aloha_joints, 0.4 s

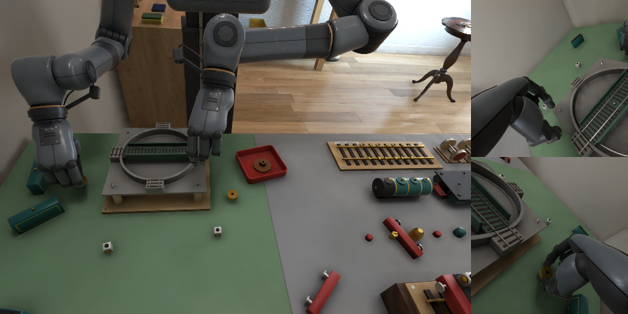R joints -10 17 6 116 24 -71 -9, 482 -355 29, 1 -1 -100, 99 15 0, 7, tips 16 30 123, 25 64 124, 6 44 72, -13 40 64. L joints 59 32 -78 111 26 -76 78, 510 -82 121, 1 0 -100, -95 30 -1, 21, tips 17 -20 124, 26 -71 125, 6 -44 75, -13 -40 67. Torso joints 687. Base. Camera 903 -113 510, -68 18 -71, 17 98 9
[1.030, 0.562, -1.362, 1.938, 0.456, -1.327, 1.362, 0.22, 0.017, -0.020, 0.124, 0.026, -0.071, 0.125, 0.006, -0.044, 0.075, -0.013, -0.040, 0.067, -0.176, 0.294, 0.110, 2.033, 0.424, -1.231, -0.163, 0.08, 0.016, 0.030, 0.123, 0.025, 0.064, 0.124, 0.006, 0.044, 0.072, -0.013, 0.040, 0.064, 0.687, 0.000, 0.000, 0.000]

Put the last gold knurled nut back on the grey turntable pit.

[1.005, 0.715, -1.323, 1.967, 0.523, -1.168, 1.190, 0.18, 0.017, -0.022, 0.124, 0.026, -0.070, 0.125, 0.006, -0.043, 0.075, -0.013, -0.040, 0.067, -0.124, 0.343, 0.153, 2.157, 0.472, -1.405, -0.101, 0.00, 0.019, 0.044, 0.119, 0.024, 0.051, 0.120, 0.006, 0.044, 0.068, -0.013, 0.040, 0.060, 0.687, 0.000, 0.000, 0.000]
